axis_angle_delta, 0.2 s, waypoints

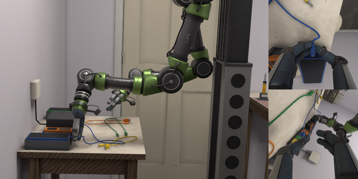R 435 -48 924, 42 86 -27, -38 44 81, 16, tips 0 -17 146, 12 16 147, -12 16 146. L 562 272 864, 12 4 -99, 8 100 5, 5, tips 0 12 145, 12 -8 146, -12 -11 146. Base. Camera 394 1881 1347, -4 -98 -17, -100 3 3

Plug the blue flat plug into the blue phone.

right position: 0.0 0.0 0.0; rotation: -0.26 0.53 -0.81 0.3; gripper: 1.5; thumb: 0.0 0.0 0.0; index: 0.0 0.0 0.0; middle: 0.0 0.1 0.0
left position: 0.8 -0.1 0.1; rotation: -0.11 -0.99 -0.12 0.2; gripper: 0.0; thumb: 0.0 -1.5 -0.7; index: 0.0 1.0 -0.5; middle: 0.0 1.3 -0.5
base: 0.0 0.0 0.0
